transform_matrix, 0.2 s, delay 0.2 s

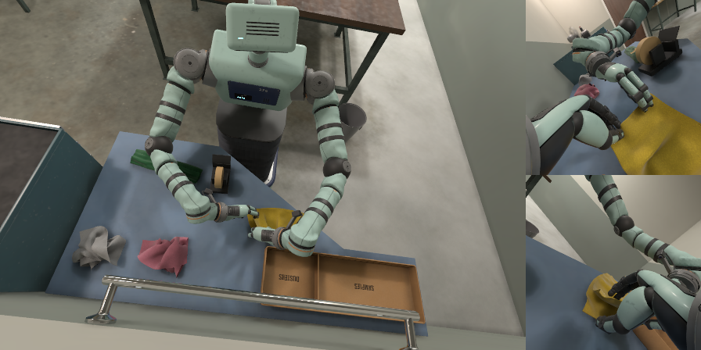R 567 47 39, -6 40 -92, -15 90 40, 36, tips 12 15 104, 18 64 105, 4 64 105. L 628 91 59, -20 -8 -98, -9 99 -6, 0, tips 13 -35 103, 17 -47 104, 3 -47 104. Base. Camera 810 32 875, -44 5 -90, -11 99 11
right matrix: -0.986 -0.154 -0.065 0.567 -0.167 0.902 0.397 0.047 -0.003 0.402 -0.915 0.039; gripper: 0.036; thumb: 0.012 0.015 0.104; index: 0.018 0.064 0.105; middle: 0.004 0.064 0.105
left matrix: -0.975 -0.086 -0.204 0.628 -0.072 0.994 -0.077 0.091 0.209 -0.061 -0.976 0.059; gripper: 0.000; thumb: 0.013 -0.035 0.103; index: 0.017 -0.047 0.104; middle: 0.003 -0.047 0.104
base: 0.000 0.000 0.000

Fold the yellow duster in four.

right matrix: -0.982 -0.187 -0.011 0.574 -0.175 0.895 0.409 0.053 -0.067 0.404 -0.912 0.029; gripper: 0.040; thumb: 0.012 0.013 0.104; index: 0.018 0.066 0.105; middle: 0.004 0.066 0.105
left matrix: -0.975 -0.086 -0.204 0.628 -0.072 0.994 -0.078 0.091 0.209 -0.061 -0.976 0.059; thumb: 0.014 -0.041 0.101; index: 0.018 -0.043 0.103; middle: 0.003 -0.046 0.104
